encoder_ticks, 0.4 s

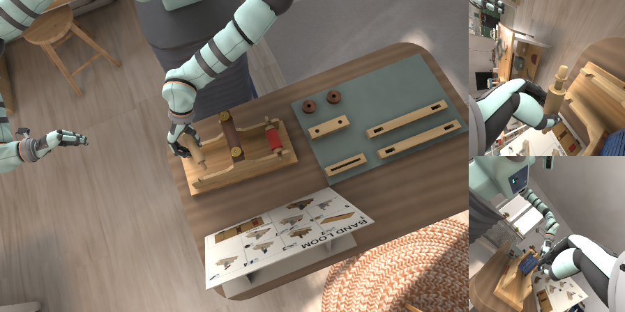R joints 29 78 -48 67 -44 109 30, 382 -394 251, 5 71 -71, 5 70 71, 0, tips 9 38 101, 18 40 105, 3 43 106. L joints 98 13 -100 78 83 -53 21, 489 -111 217, 43 34 -84, -17 94 29, 23, tips 13 -21 104, 18 -56 105, 3 -56 105. Torso joints 365. Base. Camera 851 -3 1117, -32 -1 -95, 29 95 -10
2372,2932,1497,2808,1547,3290,2394,0,9,38,101,18,40,105,3,43,106,3165,2200,909,2937,2991,1444,2284,23,13,-21,104,18,-56,105,3,-56,105,365,0,0,2048

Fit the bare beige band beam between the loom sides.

2372,2932,1498,2809,1548,3289,2395,0,10,37,101,18,40,105,4,40,105,3069,2067,866,2759,2963,1474,2088,8,14,-32,102,17,-49,104,3,-53,104,365,0,0,2048
